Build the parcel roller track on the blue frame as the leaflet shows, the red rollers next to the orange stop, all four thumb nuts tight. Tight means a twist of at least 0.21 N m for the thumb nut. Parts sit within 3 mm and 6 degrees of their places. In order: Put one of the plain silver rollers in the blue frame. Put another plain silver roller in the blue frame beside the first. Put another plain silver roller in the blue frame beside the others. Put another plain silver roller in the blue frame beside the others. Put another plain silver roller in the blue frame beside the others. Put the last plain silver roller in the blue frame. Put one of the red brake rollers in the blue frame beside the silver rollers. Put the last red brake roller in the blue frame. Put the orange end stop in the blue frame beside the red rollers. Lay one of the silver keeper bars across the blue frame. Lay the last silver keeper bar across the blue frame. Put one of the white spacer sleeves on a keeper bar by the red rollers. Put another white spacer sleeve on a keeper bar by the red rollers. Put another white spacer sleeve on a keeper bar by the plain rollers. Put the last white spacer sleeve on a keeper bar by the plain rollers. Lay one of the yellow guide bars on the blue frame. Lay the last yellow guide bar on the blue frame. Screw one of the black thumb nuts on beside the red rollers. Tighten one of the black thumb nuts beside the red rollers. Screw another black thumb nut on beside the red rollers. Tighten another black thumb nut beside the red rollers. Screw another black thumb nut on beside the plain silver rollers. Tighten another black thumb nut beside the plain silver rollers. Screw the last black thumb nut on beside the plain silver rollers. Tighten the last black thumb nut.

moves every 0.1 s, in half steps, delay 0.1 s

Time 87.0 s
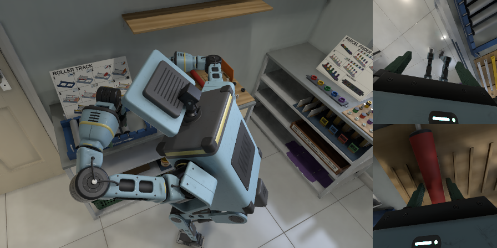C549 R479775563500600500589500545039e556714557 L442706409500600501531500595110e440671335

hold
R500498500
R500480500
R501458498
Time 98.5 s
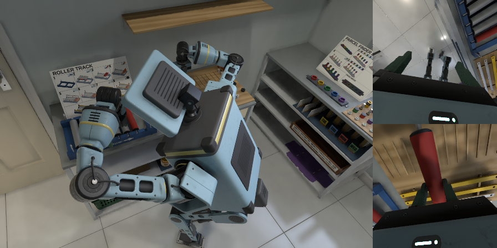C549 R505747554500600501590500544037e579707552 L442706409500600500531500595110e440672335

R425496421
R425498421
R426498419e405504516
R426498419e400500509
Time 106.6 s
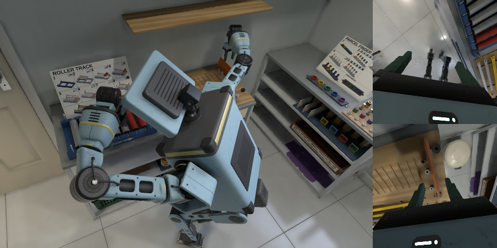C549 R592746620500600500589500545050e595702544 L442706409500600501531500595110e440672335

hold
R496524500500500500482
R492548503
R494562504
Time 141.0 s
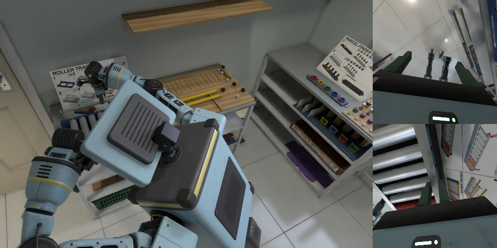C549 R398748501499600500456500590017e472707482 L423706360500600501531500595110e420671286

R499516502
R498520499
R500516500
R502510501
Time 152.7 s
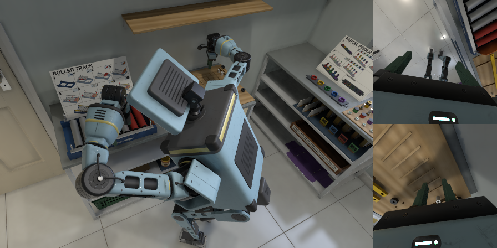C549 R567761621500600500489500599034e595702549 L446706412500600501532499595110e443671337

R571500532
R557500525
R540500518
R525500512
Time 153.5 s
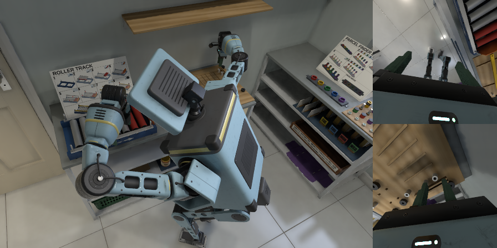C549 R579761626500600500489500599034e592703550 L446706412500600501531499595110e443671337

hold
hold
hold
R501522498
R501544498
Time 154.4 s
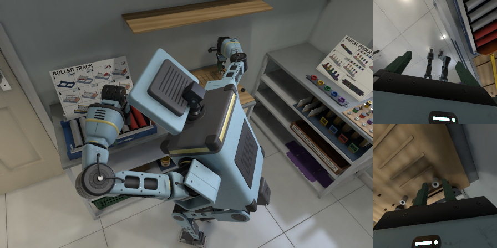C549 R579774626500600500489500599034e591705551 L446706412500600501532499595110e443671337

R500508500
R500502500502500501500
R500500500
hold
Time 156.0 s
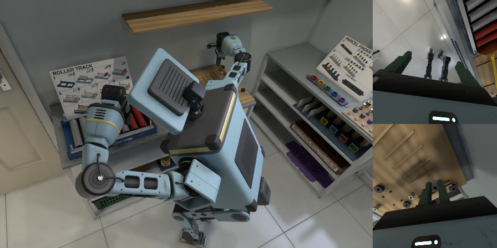C549 R571756619500600501487499599016e599701547 L446706412500600500531500595110e443671337

R420460441499494502500
R417468437499494502500
R416474435497494501500e504498495
R414478434497494501500e496506503
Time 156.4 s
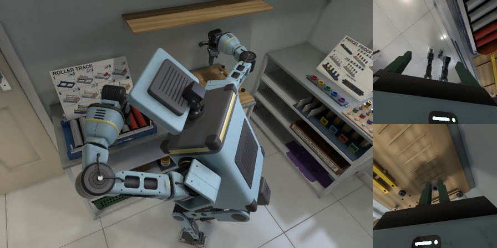C549 R556749608499600501483499599016e601698545 L446706412500600500532500595110e443671337

R414482435497494501500e489510508
R414484435500494500500
R414486435500492500500
R414490435497492501500
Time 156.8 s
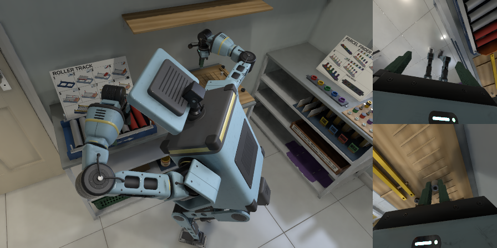C549 R538745593500600501479499598016e598699547 L446706412500600500532500595110e443671337

R414492435497494501500
R415494436500494500500
R414496434500492500500
R414498434499492502500
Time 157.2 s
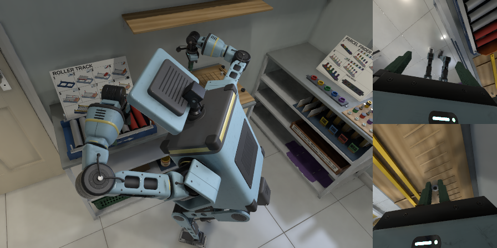C549 R520743579500600500474499596016e589702552 L446706412500600500532500595110e443671337

R414500435499492502500
R414500435500492500500
R414500435498494499500
R414500434500494500500
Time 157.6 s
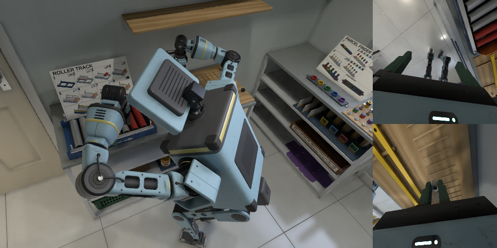C549 R499743563500600500468500595016e573708557 L446706412500600500532500595110e443671337

R414500434500492500500e411526514
R416500435500492500500
R414500435499494502500
R415502436499494502500
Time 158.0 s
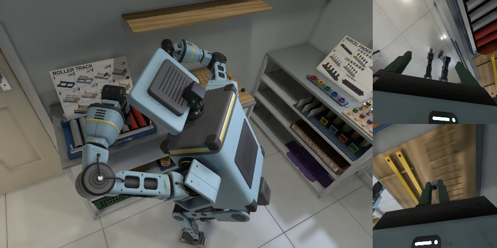C549 R483743551500600500463500593016e553714559 L446706412500600500532500595110e443671337

R414502435500494500500e402500490
R413500437500494500500e409482486
R412498439499494502500e411474481
R414500440499494502500e414478476
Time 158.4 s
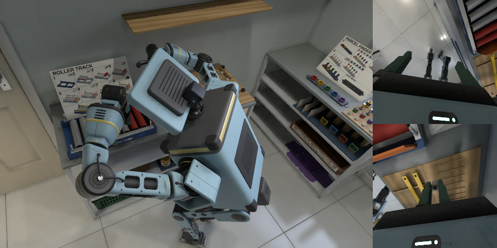C549 R462743535500600499459500591016e533712556 L446706412500600500531500595110e443671338

R416500443e417486470
R429500454500496500500e434480472
R444500464e445478475
R462500477
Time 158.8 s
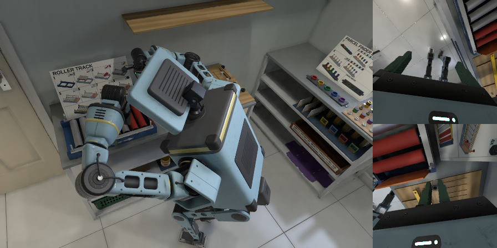C549 R447743525500600499456501590016e518707550 L446706412500600501531500595110e443671337

R476500486
R487496491
R494500495
hold
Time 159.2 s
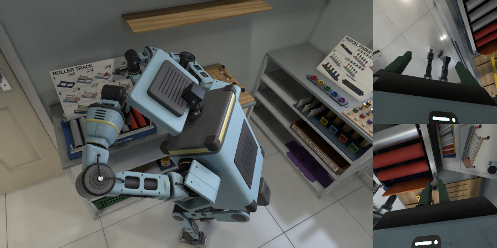C549 R443743523500600499456500590016e514707548 L446706412500600501532499595110e444672338

hold
hold
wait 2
R502514501
R502528501
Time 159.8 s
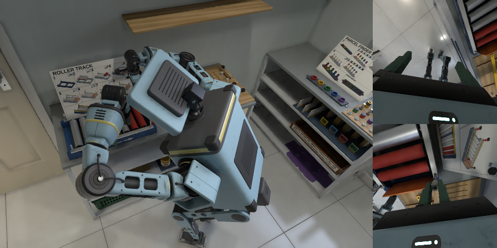C549 R443745523500600499456500590016e514707548 L446706412500600501532499595110e443672338

R502530501
R502524501
R502518501
R500512500
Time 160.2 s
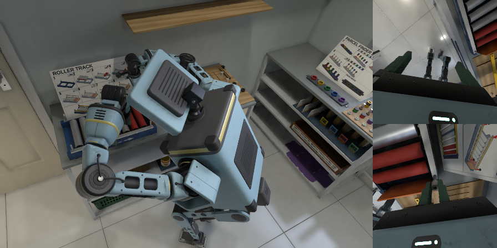C549 R443749523500600499456500590016e515710549 L446706412500600501532499595110e444672338

R500506500
hold
hold
R500508500
R500518500
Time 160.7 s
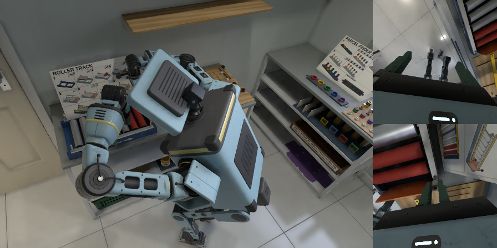C549 R443750523500600499456500590016e515711549 L446706412500600501532499595110e444672338

R500526500
R500530500
R500532500
R500530500
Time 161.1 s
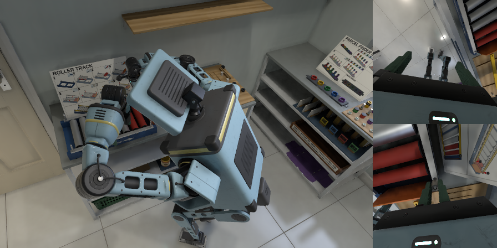C549 R443756523500600499456500590016e516713549 L446706412500600501532499595110e444672338

R500522500
R500514500
R500506500
R500502500
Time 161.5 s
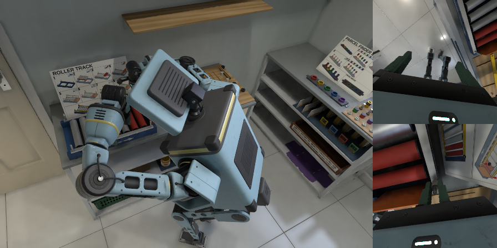C549 R443760523500600499456500590016e516715549 L446706412500600501532499595110e444672338

hold
hold
R500500500501500498510
hold
hold
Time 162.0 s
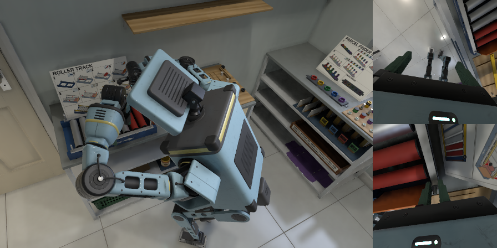C549 R443760523500600500456500590026e515715549 L446706412500600501532499595110e444672338

hold
R500490500
R500470500
R508452506501500503507
R526442515
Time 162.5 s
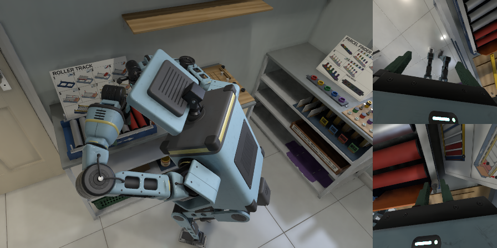C549 R444755523500600500456500590033e516713549 L446706412500600501532499595110e444672338

R552452530500500500500
R575476543
R587494554e591492533
R591502556
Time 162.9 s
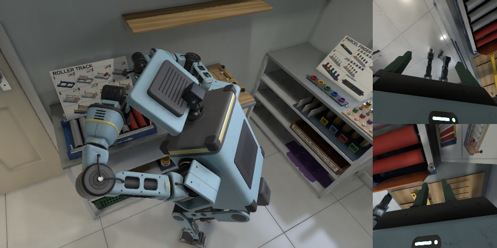C549 R458748532499600500456500590033e530710555 L446706412500600501532499595110e443672338

R590500557
R588502556
R590500557
R590500557
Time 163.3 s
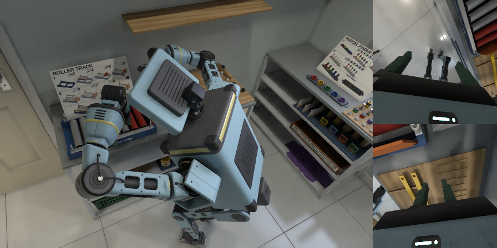C549 R475749543499600500456500590033e552710559 L446706412500600501531499595110e443672337

R589500559
R587500558
R589500559
R587500558
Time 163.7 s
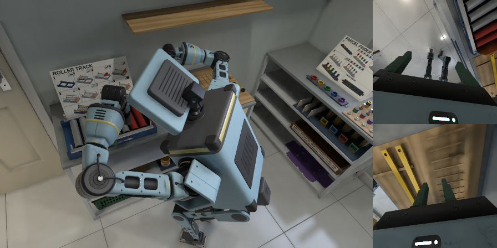C549 R496749557499600500456500590033e573709557 L446706412500600501532499595110e443672337

R587500558
R587500558
R589500559
R589500559e565500472
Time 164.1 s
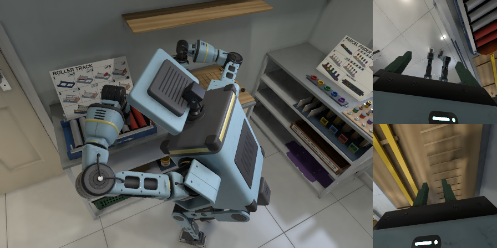C549 R513749568499600500456500590033e590706552 L446706412500600501532499595110e443672337

R587502558e556502472
R587502558
R590506557
R589504559
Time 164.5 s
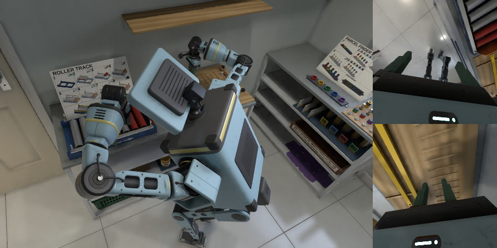C549 R532749581499600500456500590033e601706545 L446706412500600501531500595110e443671337

R587506558
R587506558e528500478
R589508559e521506484
R587510558
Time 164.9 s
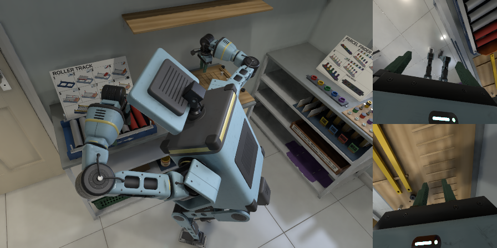C549 R553751595499600500456500590033e607706541 L446706412500600501531499595110e443671337

R587512558
R588514556
R585516555e500502500
R582520556e493508505
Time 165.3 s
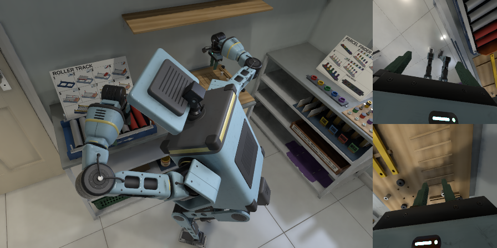C549 R572754608499600500456500590033e609705540 L446706412500600501532499595110e443671337

R572522549
R557522539
R538520527
R523520518
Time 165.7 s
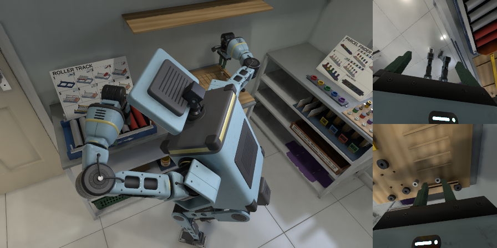C549 R584758616499600500456500590033e606706542 L446706412500600501532499595110e443671337

R511516510
R503510504
hold
hold
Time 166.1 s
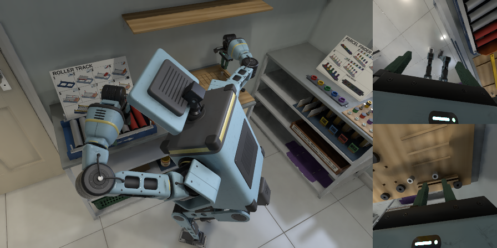C549 R586761618500600500456500590033e605707543 L446706412500600501531499595110e443671337

R500500500
hold
hold
R500522500
R498546499
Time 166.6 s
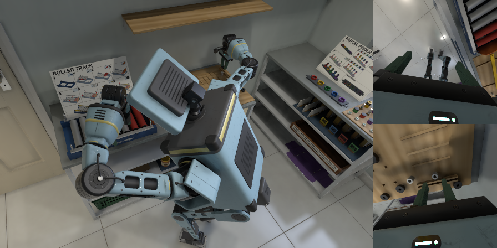C549 R586763618500600500456499590033e606707543 L446706412500600501532499595110e443671337

R497558501
R497556501e497516501
R500540500e499518502
R500522500e498510504
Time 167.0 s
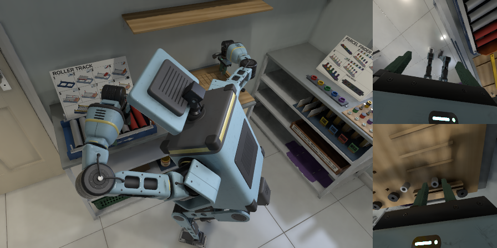C549 R586774618500600500456500590033e605710543 L446706412500600500532500595110e443671337

hold
R503502499500498500500
hold
hold
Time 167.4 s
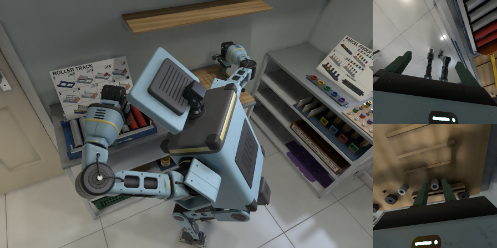C549 R586775618500600500455499589033e605710543 L446706412500600500532500595110e443671337

R500500500500500500475
hold
hold
hold
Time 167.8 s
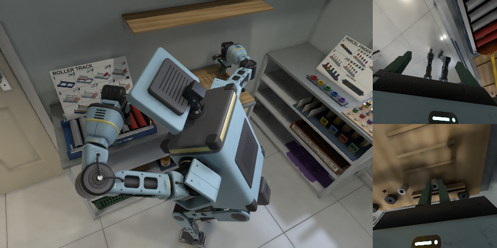C549 R586775618500600500455499589017e605710543 L446706412500600501531500595110e443671337

R500496500
R500480500
R499458497
R488440488
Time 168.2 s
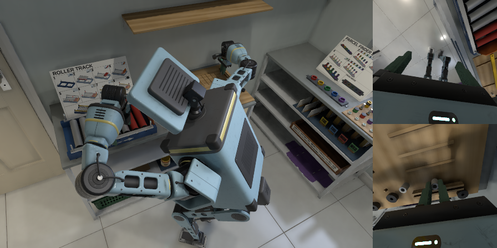C549 R585769617499600500455499589016e606709543 L446706412500600500531500595110e443671337

R476430477
R456432458e521490484
R440444442e527496477
R429454432e523498480
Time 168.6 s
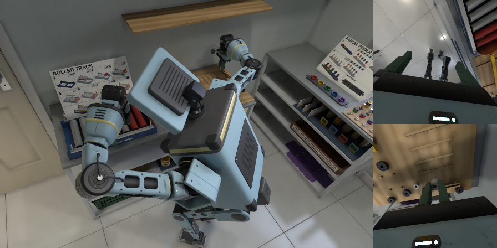C549 R575755607500600501455499589016e610706539 L446706412500600501532500595110e443670337

R424462427e517496484
R422470426e509498491
R421474426e504498495
R422478424e500498500
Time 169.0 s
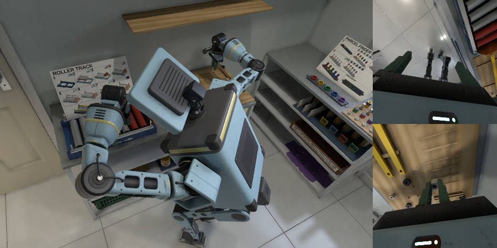C549 R561749593500600501455499589016e613706537 L446706412500600500531500595110e443671337

R422482424e492500507
R420484423e484502514
R418486422e480502519
R418488422e476500522
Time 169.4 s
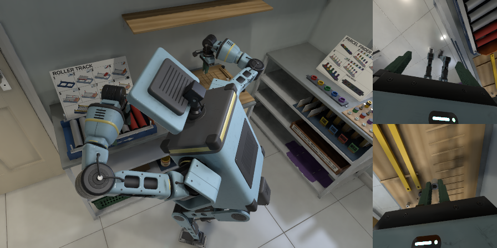C549 R544745577500600501455499589016e610706539 L446706412500600500532500595110e443670337

R420492423e467498526
R420494423e457504533
R419494425
R421496426
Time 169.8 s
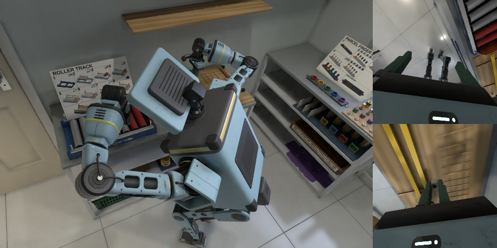C549 R527743560500600501455499589016e601706546 L446706412500600501532500595110e443671337

R420500423
R420500423
R421500421
R423500420
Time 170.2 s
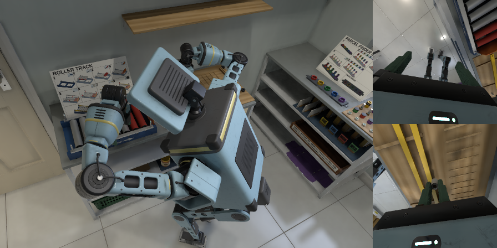C549 R510743544500600500455500589016e585706554 L446706412500600500532500595110e443671337

R426500419
R429500418
R429500417
R433500414e393498510
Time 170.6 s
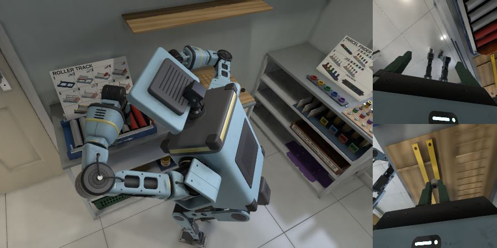C549 R495743526500600500455500589016e562707559 L446706412500600500531500595110e443671337

R437500409
R442498405
R447500403
R450500402e390492475
